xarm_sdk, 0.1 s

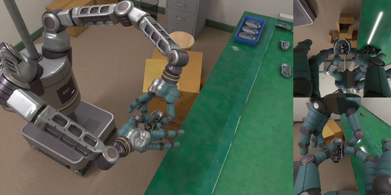R 869 -86 237, 11 91 -40, 99 -12 1, 42, tips 0 -45 231, 37 151 217, 0 26 228, -37 151 217. L 848 -55 214, -11 -49 -86, 98 -18 -3, 59, tips 0 47 231, 37 -125 232, 0 -40 233, -37 -124 232. Camera 1191 -706 1254, -33 56 -76, 87 48 -2
right.set_servo_cartesian([869.0, -85.7, 237.1, 178.9, -66.2, 84.1])
right.set_gripper_position(179)
right.move_thumb(0.0, -44.9, 231.0)
right.move_index(36.8, 150.6, 217.2)
right.move_middle(0.0, 25.9, 228.1)
right.move_ring(-36.8, 150.7, 217.1)
left.set_servo_cartesian([847.7, -55.5, 213.7, -178.3, 30.2, 80.3])
left.set_gripper_position(247)
left.move_thumb(0.0, 47.2, 231.3)
left.move_index(36.8, -125.0, 232.0)
left.move_middle(0.0, -39.6, 233.5)
left.move_ring(-36.8, -124.1, 232.5)

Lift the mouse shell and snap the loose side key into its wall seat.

right.set_servo_cartesian([870.5, -83.4, 234.4, 178.9, -66.1, 84.1])
right.set_gripper_position(417)
right.move_thumb(0.0, -57.9, 232.0)
right.move_index(36.9, 163.7, 207.2)
right.move_middle(0.0, 71.9, 233.1)
right.move_ring(-36.9, 163.7, 207.1)
left.set_servo_cartesian([845.2, -59.4, 217.1, -178.7, 30.4, 79.6])
left.set_gripper_position(184)
left.move_thumb(0.0, 24.7, 225.4)
left.move_index(36.9, -124.6, 232.1)
left.move_middle(0.0, -8.0, 223.2)
